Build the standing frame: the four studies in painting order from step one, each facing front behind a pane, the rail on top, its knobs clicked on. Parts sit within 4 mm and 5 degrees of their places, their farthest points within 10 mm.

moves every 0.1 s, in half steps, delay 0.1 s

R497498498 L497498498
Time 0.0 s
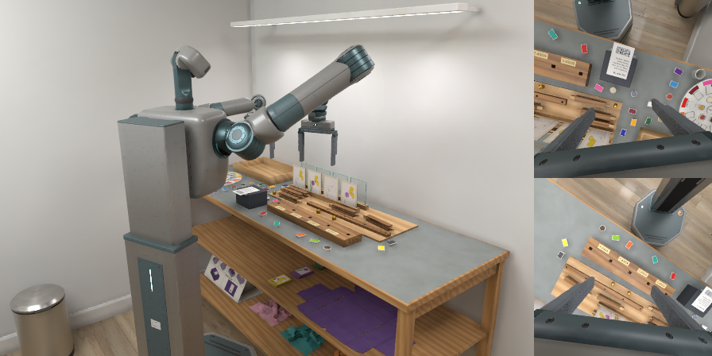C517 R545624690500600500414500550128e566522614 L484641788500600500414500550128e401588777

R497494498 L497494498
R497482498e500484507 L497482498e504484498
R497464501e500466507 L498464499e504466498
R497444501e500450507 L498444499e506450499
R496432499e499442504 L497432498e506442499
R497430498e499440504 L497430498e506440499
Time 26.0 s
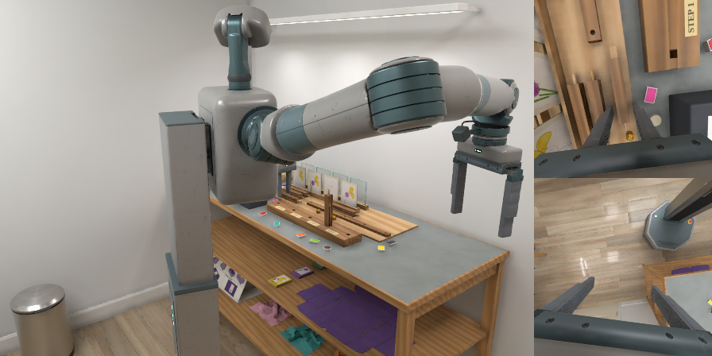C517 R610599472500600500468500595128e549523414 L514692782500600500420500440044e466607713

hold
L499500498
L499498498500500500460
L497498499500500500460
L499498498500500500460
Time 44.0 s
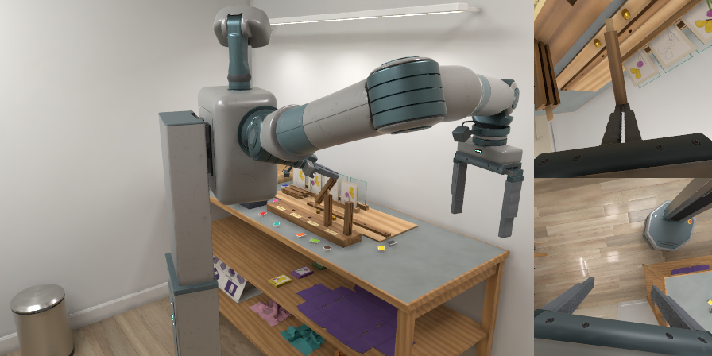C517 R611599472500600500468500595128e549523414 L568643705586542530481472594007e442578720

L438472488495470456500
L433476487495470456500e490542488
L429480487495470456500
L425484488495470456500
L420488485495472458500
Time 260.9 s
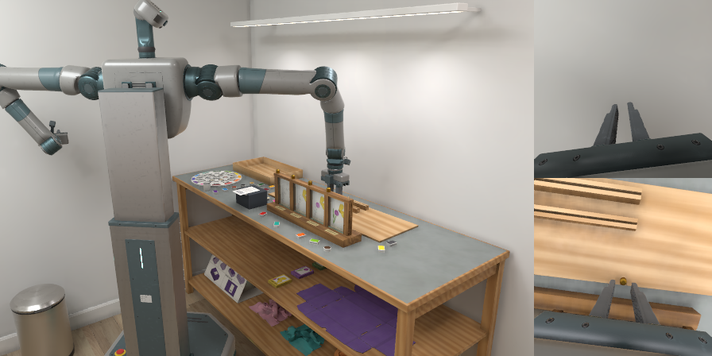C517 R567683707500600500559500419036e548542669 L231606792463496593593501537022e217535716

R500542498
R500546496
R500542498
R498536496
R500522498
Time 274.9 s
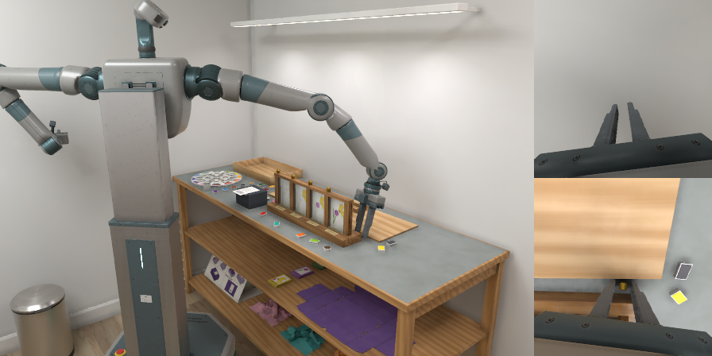C517 R588694666478597488548500412036e546565679 L231606792463496593593501537022e217535716

hold
hold
R498498498500500500464
hold
hold
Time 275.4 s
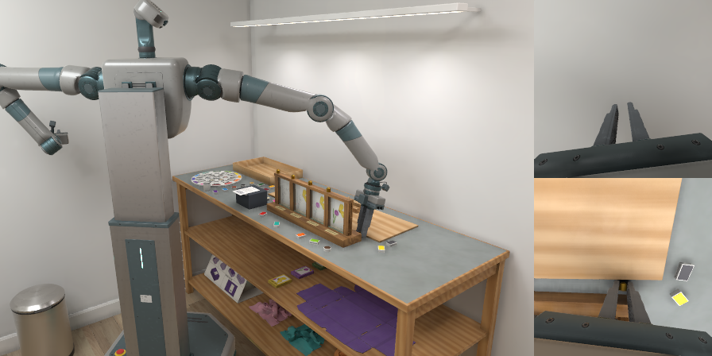C517 R588695666478597489548500412017e546566679 L231606792463496593593501537022e217535716

hold
R500486500
R500464502
R500450508502494498500
R501450516508484496500
R501462522516474495500
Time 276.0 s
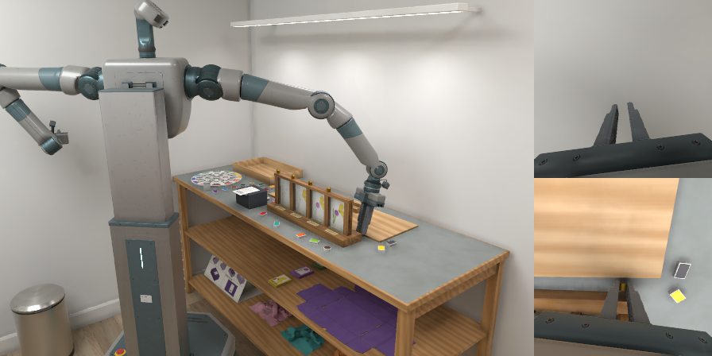C517 R588691666479597488548500412017e547561678 L231606792463496593593501537022e217535716

R503476522522464493500
R503488520524458491500
R503494518526456491500
R503496518527456489500
R503496518527456489500
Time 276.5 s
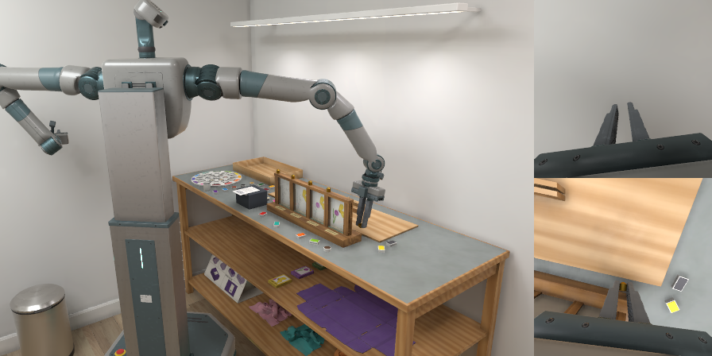C517 R589686670485599497567508426017e548552672 L231606792463496593593501537022e217535716

R501496520527454489500
R501496520527454489500
R501496520526454491500
R501498520526454491500
R501498522527454489500
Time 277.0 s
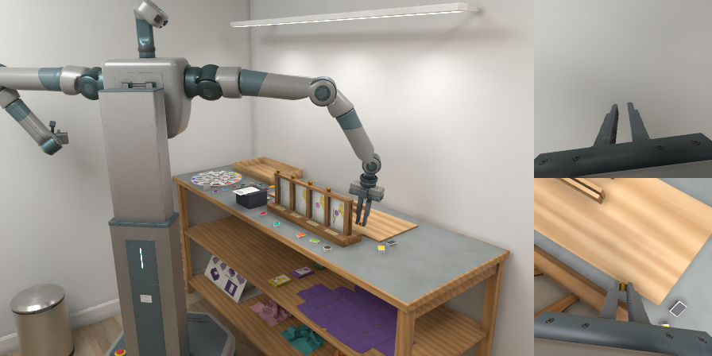C517 R589686674491599511587514452017e548549670 L231606792463496593593501537022e217535716

R501498522527454489500
R501496522527454489500
R499496520527454489500
R499496522527454489500
R497496522527454489500
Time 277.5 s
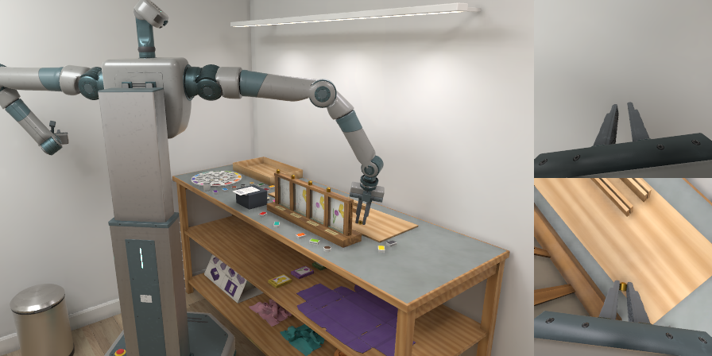C517 R590686679491596526598513483017e548551671 L231606792463496593593501537022e217535716

R499496524527454489500
R497496524527454489500
R497496522526454491500
R497496520526454491500
R497502518524460491500
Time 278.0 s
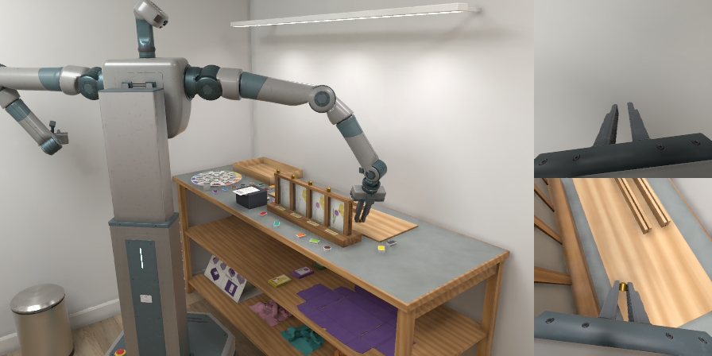C517 R589685683488591539599507516017e547558672 L231606792463496593593501537022e217535716

R497510518518472493500
R497520516512482497500
R500528510
R498528504
R498520500500500498500
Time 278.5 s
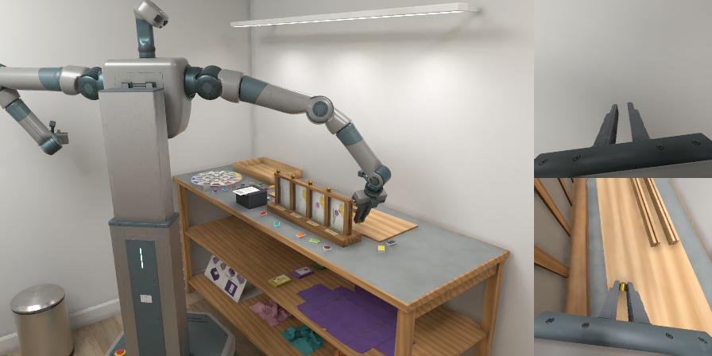C517 R589688687482587547594500535017e545569673 L231606792463496593593501537022e217535716

hold
hold
hold
hold
hold
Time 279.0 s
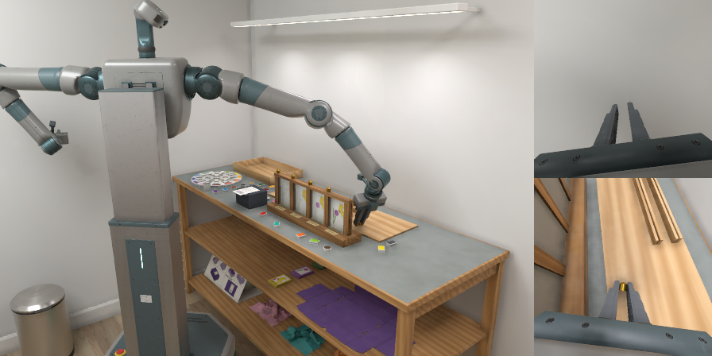C517 R589691687483587547594499535017e544572673 L231606792463496593593501537022e217535716

R498502500500500502500
R498508500
R498510500
R500508500
hold
R498502500500498500519
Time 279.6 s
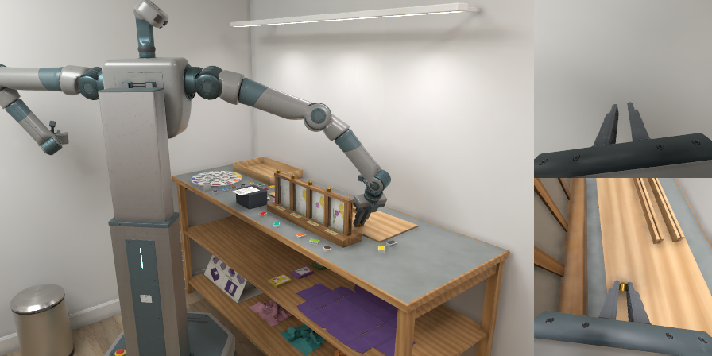C517 R589692687482587547594500535017e543574673 L231606792463496593593501537022e217535716

hold
hold
hold
R500498498
hold
R500494500
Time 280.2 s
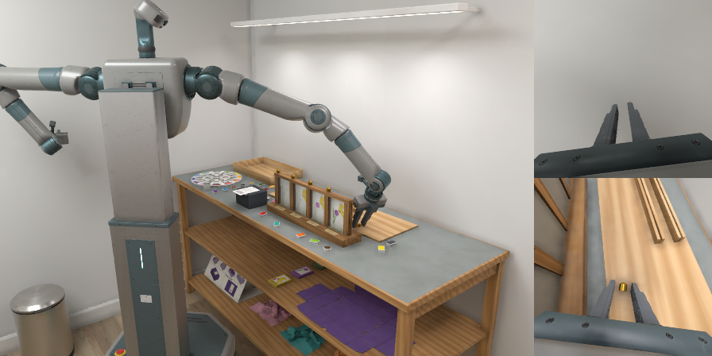C517 R589693687482587546593500536036e543575674 L231606792463496593593501537022e217535716

R498480504
R496464508498502498500
R496464506486502493500
R496474502472500489500
R496486496461500486500
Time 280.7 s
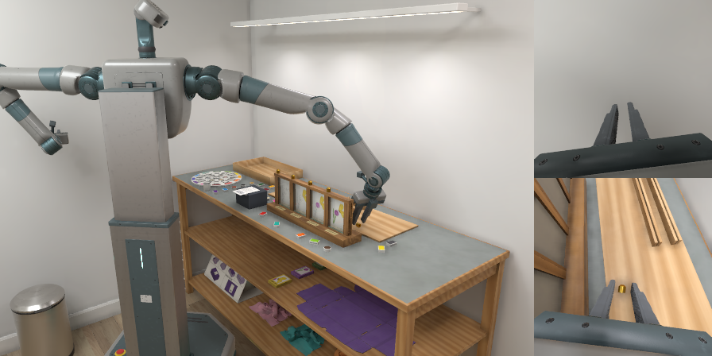C517 R589689688484588544594500535036e545568674 L231606792463496593593501537022e217535716

R496492494455498484500
R500494494457500484500
R502494496463498484500
R504494496467498486500
R504494496469498487500
